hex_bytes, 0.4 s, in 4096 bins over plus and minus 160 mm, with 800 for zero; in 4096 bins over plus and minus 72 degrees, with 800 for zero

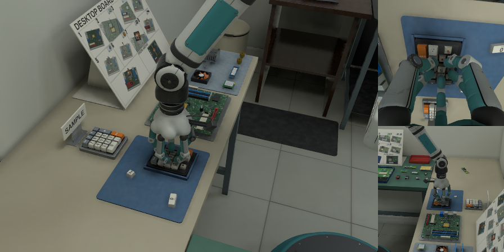R -23 705 725, 0 100 0, -93 0 -38, 28, tips 0 -22 147, 21 -7 147, 13 18 147, -13 18 147, -21 -7 147. Camera 749, 2 64 77, 100 -3 0

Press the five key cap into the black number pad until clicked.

89373F74F9208DC800AD48007627FF89D7D380985C87E7FE7A287E7FE7627D37FD
